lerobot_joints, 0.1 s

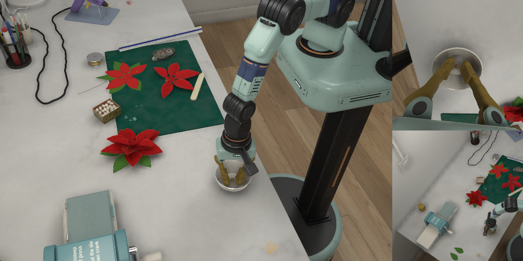R joints -31 64 93 9 20 124, 331 179 19, 1 7 -100, 98 -19 0, 15. Torso joints 740. Camera 571 732 796, -18 -68 -72, -97 26 0
{"j1.pos": -31.4, "j2.pos": 64.5, "j3.pos": 93.3, "j4.pos": 8.6, "j5.pos": 19.7, "j6.pos": 124.4, "grip.pos": 15, "t1.pos": 740.1}

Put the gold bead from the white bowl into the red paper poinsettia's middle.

{"j1.pos": -31.4, "j2.pos": 64.7, "j3.pos": 93.2, "j4.pos": 8.6, "j5.pos": 19.7, "j6.pos": 124.4, "grip.pos": 8, "t1.pos": 740.0}
